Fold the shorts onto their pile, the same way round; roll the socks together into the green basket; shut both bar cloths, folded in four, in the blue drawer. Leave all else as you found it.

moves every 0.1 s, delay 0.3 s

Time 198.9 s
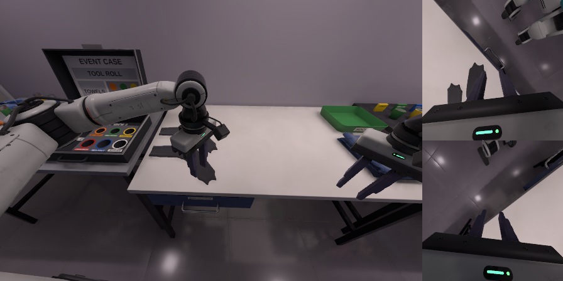C542 R597593302500600500436500577036e633540233 L489595321500600500443500418037e419542311 E510542

B500500562
B500500558
B500500553
B500500549
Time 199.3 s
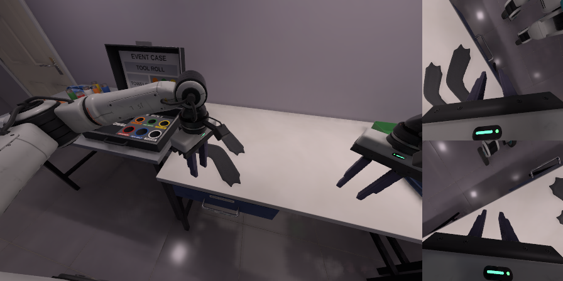C542 R597593302500600500436500577036e632540237 L489595321500600500443500418037e416542309 E510542

B500500546
R501500499 B500500542
L501500500 B500500536
B500500531
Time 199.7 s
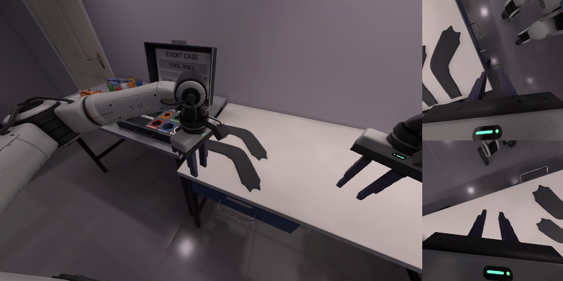C542 R597593302500600500436500577036e632540234 L489595321500600500443500418037e418542311 E510542

B500500527
B500500523
B500500517
R501500499 L501500500500501500500 B500500512
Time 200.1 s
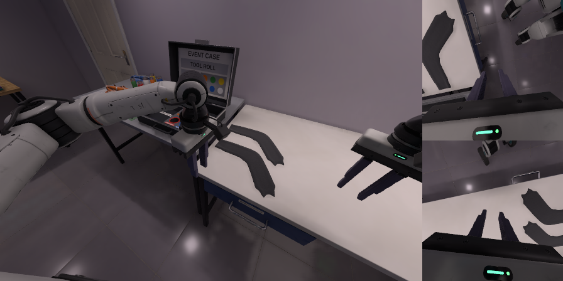C542 R597593302500600500436500577036e632540235 L489595321500600500443500418037e417542310 E510542

B500500507
R500500500
hold
hold
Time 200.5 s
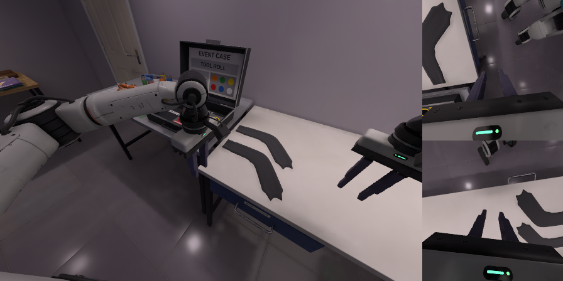C542 R598593301500600500436500577036e632540236 L489595321500600500442500418037e416542309 E510542

E501500
E510497
E533490
E565480
E597470
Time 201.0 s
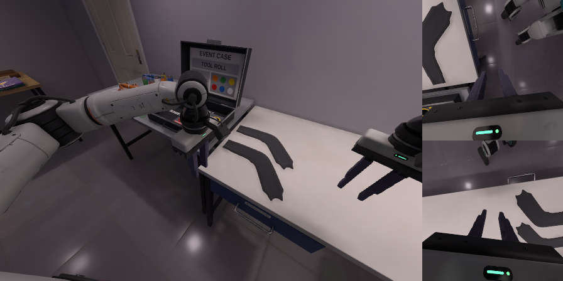C542 R598593300500600500437500577036e632540235 L490596321500600500441500419037e417542310 E510542

E624461
E641455
E648453
E643455
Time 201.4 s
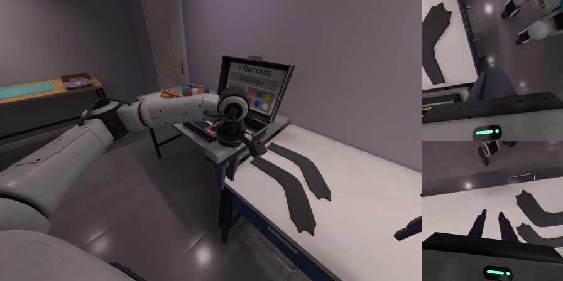C537 R614595268500600500461500592036e628542196 L517597319500600500421500439037e443544329 E527537

E626461
E599469
E565480
hold
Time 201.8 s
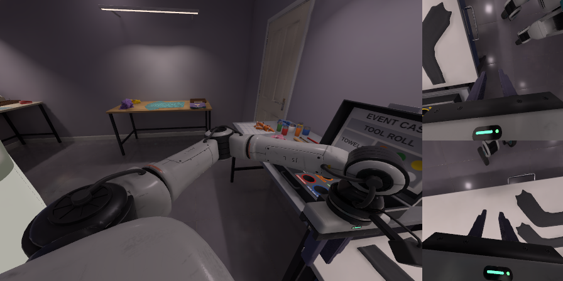C525 R615599191500600500523500597036e584547125 L566602290500600500400500498037e514548341 E563525

hold
hold
hold
hold
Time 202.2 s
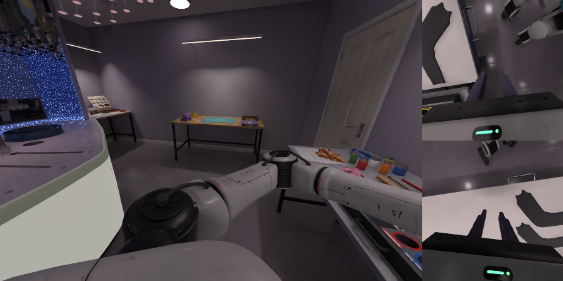C520 R600601159500600500550500586036e551549104 L581604268500600500404500527037e545550332 E580520

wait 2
E491504
E470514
E439529
E406544
E378557
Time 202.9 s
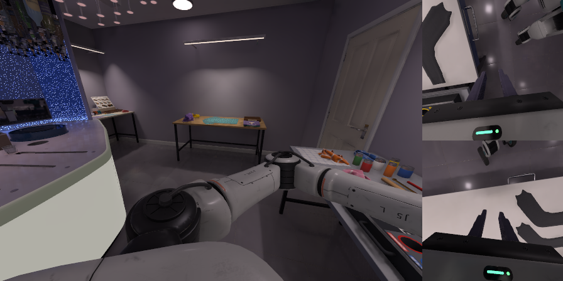C520 R601601161500600500549500587036e553549105 L581604269500600500403500525037e544550333 E579521

E360565
E354569
E360566
E377558
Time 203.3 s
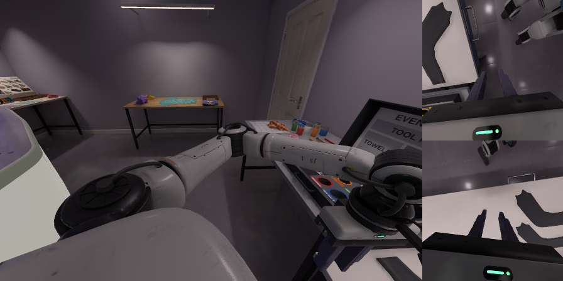C532 R619597209500600500510500600036e597544138 L557599299500600500401500484037e497546343 E555532

E403545
E438529
hold
hold
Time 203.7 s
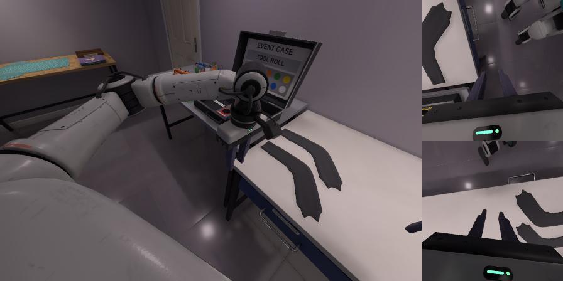C548 R610591282500600500452500588036e631538212 L507594322500600500427500431037e433540325 E521548

hold
hold
hold
hold
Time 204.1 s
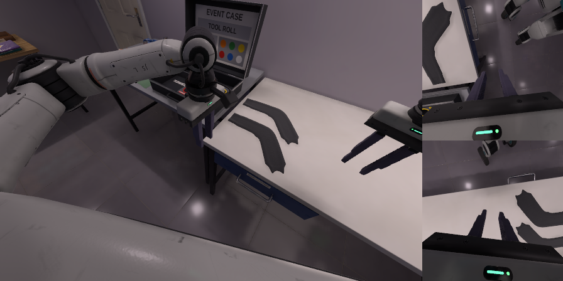C552 R600590300500600500439500579036e632537233 L493592323500600500439500421037e419538315 E512552

hold
B503500495
B510500484
B519500470
R501501501 B528499457
R501501500 L502501501 B536498446
